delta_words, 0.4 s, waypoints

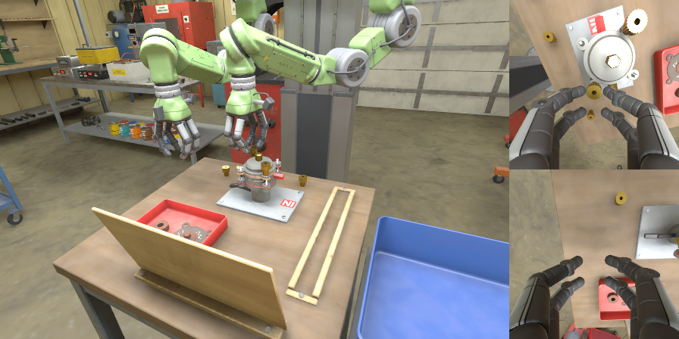R -219 305 700, 1 100 0, 89 -1 -46, 32, tips 18 -24 147, 18 24 147, -18 24 147, -18 -24 147. L -34 295 694, 0 100 0, -69 0 -72, 25, tips 18 20 146, 18 -20 146, -18 -19 146, -18 19 146. Base. Camera 1251, -3 47 88, 100 5 0

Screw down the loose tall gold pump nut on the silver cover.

R right 0 tipaway 0 close 1t500500500i500500500m500500500r500500500 L left 5 near 16 ccw 54 open 1t500500500i500501500m500500500r500500500 B500500500
